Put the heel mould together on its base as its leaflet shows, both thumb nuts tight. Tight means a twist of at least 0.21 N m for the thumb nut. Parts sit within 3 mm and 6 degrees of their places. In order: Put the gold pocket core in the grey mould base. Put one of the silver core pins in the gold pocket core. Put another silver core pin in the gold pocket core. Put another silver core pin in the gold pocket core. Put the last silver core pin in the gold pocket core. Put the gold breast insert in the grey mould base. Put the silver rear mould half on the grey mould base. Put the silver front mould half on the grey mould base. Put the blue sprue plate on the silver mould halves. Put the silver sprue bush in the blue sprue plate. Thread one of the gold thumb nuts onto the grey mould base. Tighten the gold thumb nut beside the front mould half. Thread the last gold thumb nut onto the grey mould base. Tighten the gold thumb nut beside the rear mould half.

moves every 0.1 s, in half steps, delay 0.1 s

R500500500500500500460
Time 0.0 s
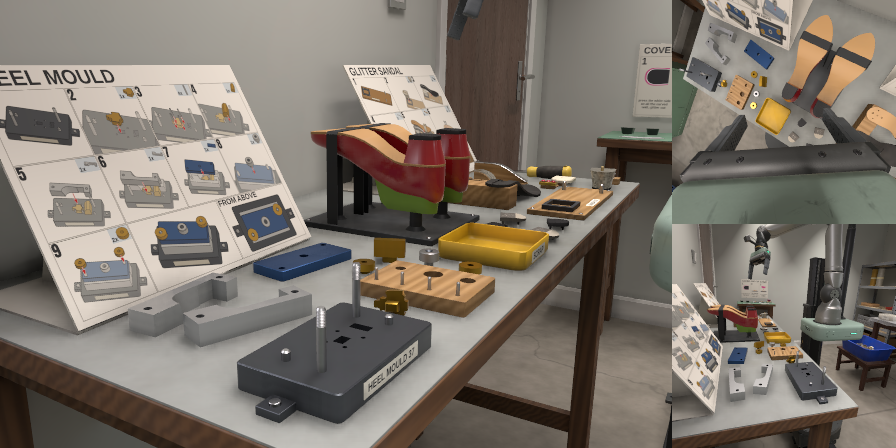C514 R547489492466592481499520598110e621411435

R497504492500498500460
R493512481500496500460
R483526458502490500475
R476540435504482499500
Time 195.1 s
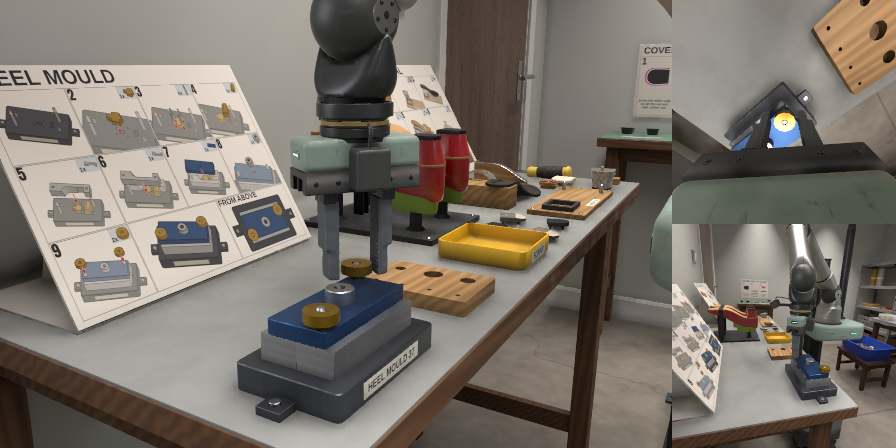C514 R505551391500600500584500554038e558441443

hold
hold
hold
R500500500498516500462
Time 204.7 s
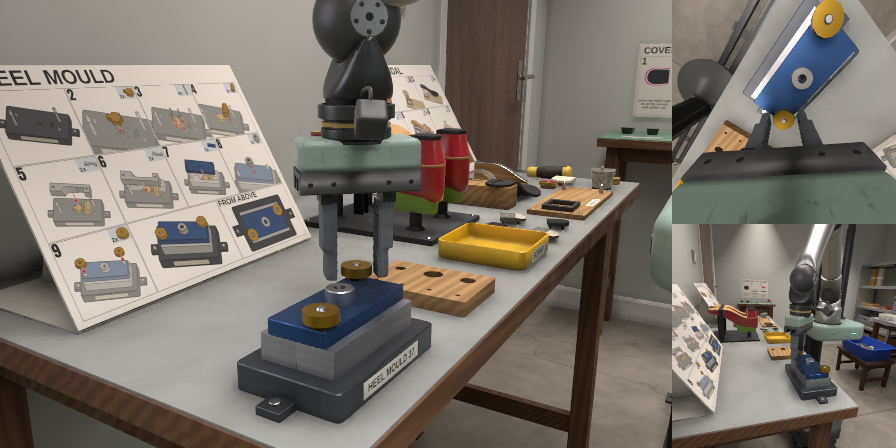C514 R505552391500600500408500461038e568432413

R502500498500390500500
R500500500500390500500
R500500502500392500500e486506539
R500500500500392500500
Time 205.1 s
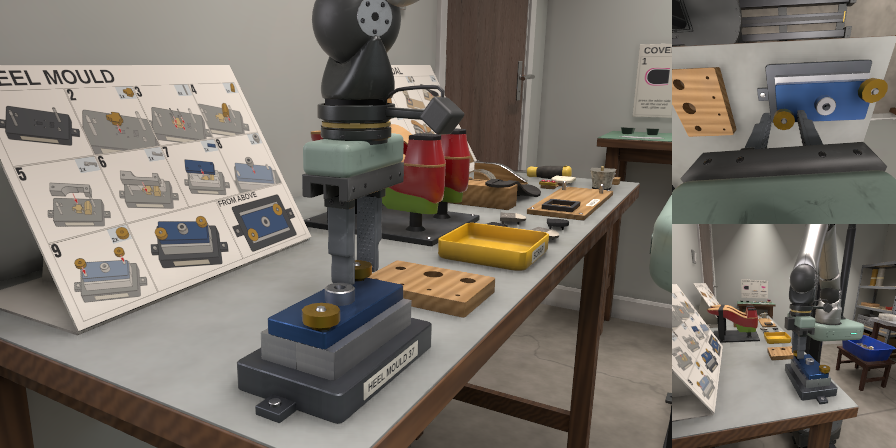C514 R505552391500600500469500405038e566432420

R500500500500392500500
R500500500500392500500
R500500500500392500500
R500500500500392500500e486512541
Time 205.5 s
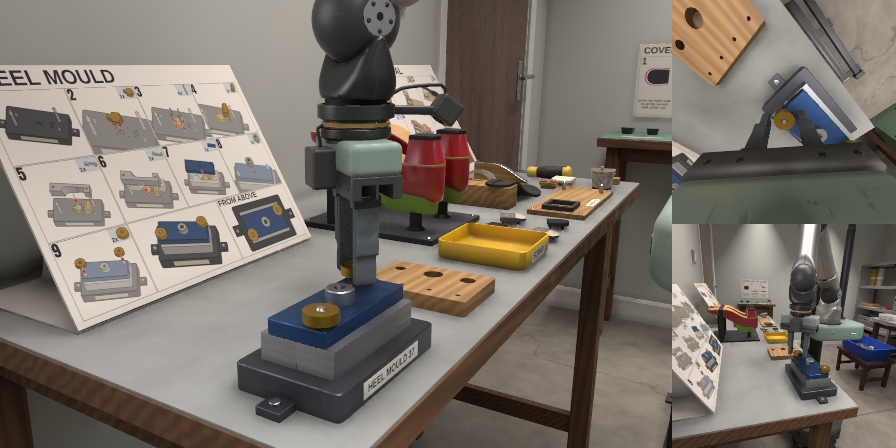C514 R505552391500600500549500413038e563434427

R500500500500390500500
R500500502500390500500
R500500498500400500500
R500500500500438500500
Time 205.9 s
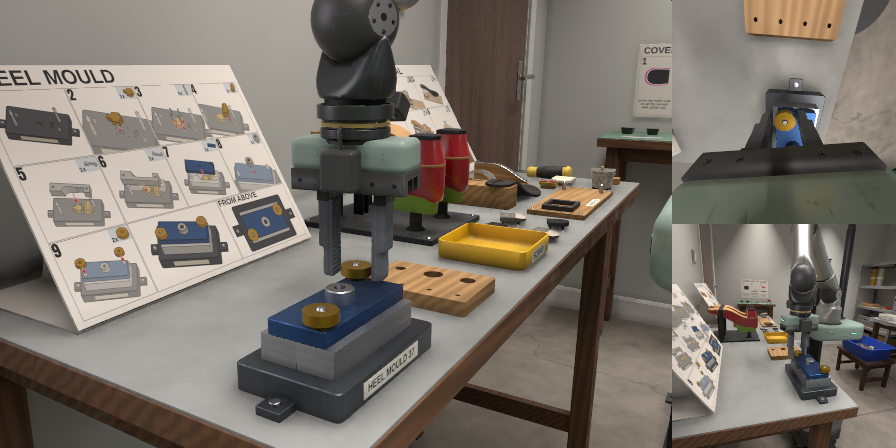C514 R505552391500600500598500478038e560437435

hold
hold
R500500498500500500500
hold
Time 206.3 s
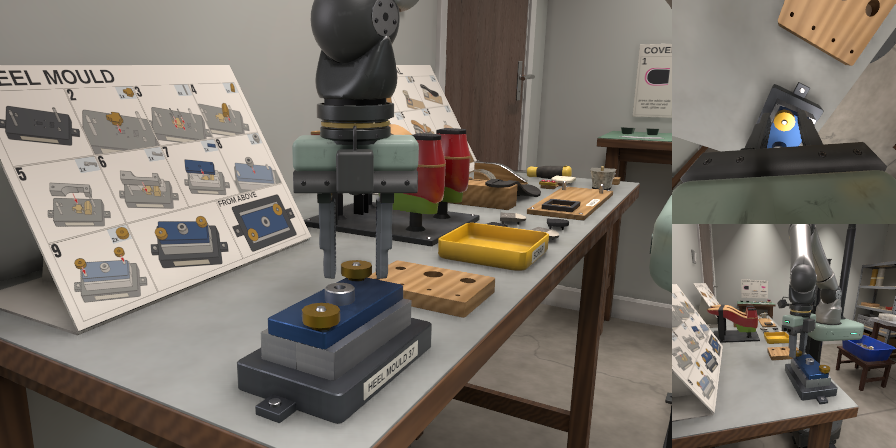C514 R505552391500600500600500496038e560437436

R500500500500502500462
R500500502500516500500
R498500502500534500500
R498500500500560500500
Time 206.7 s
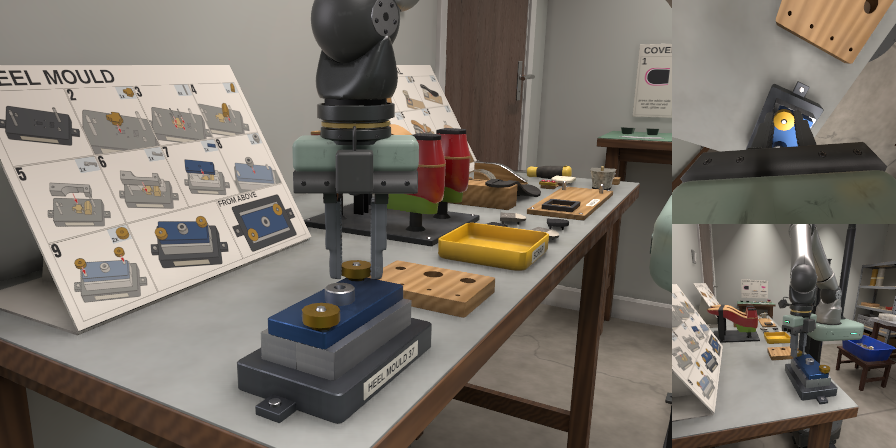C514 R505552390501600500599499488027e561437435

R498500500500576500500e507492481
R498500502500564500500
R498500502500544500500
R498500502500534500500
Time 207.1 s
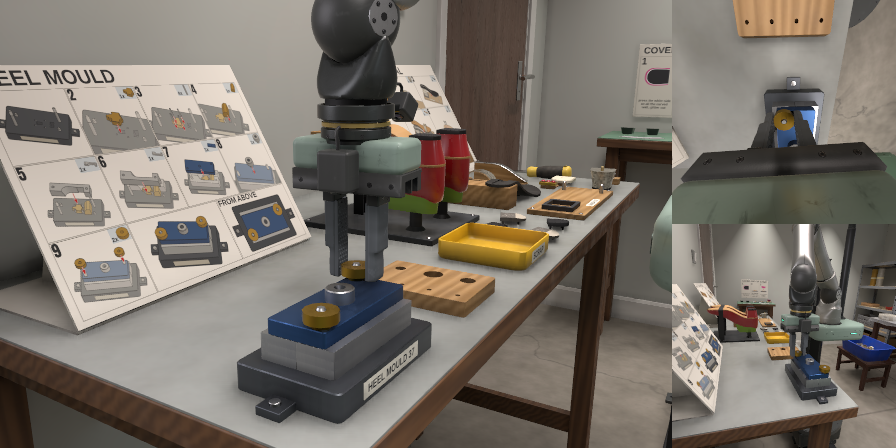C514 R505552390500600500583499445027e562435431

R498500502500530500500
R498500502500530500500
R498500502500536500500
R498500502500558500500
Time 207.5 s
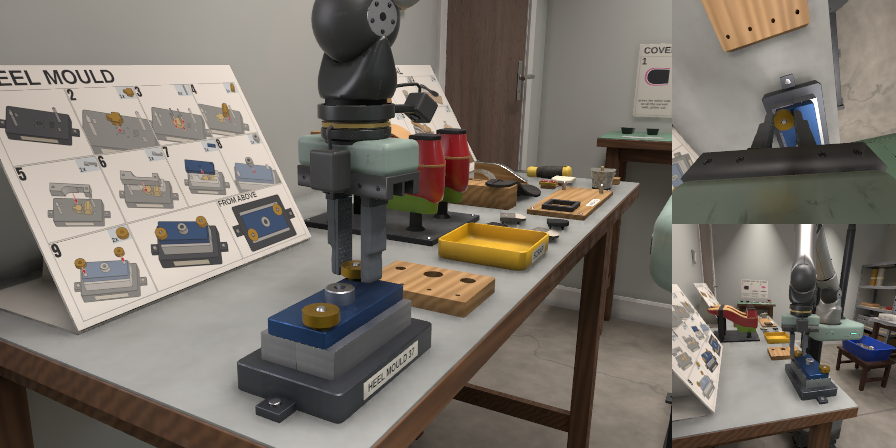C514 R505552390500600500568499426027e563434428

R498500502500580500500
R498500502500588500500
R498500502500590500500e509494476
R498500502500578500500
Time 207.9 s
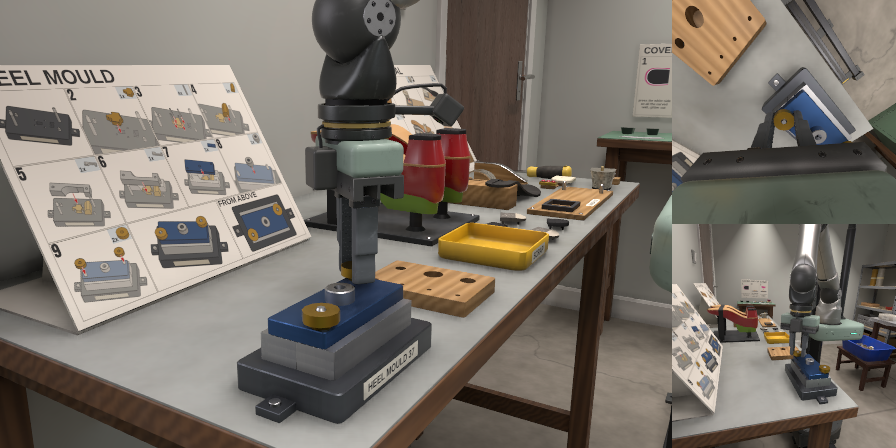C514 R505552390500600499515499401027e565433423

R498500502500564500500
R498500502500560500500
R498500502500558500500
R498500502500558500500
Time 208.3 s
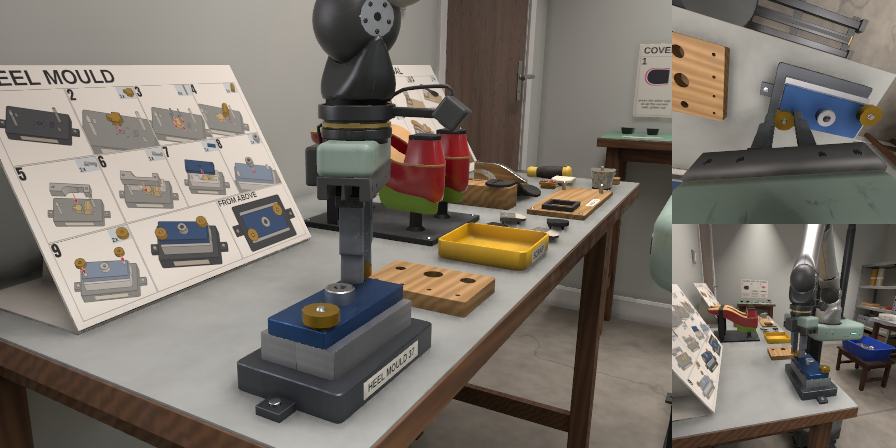C514 R505552390500600499466499406027e566432418

R498500502500558500500
R498500502502558500500
R498500502502556500500
R498500502500542500500e501500494
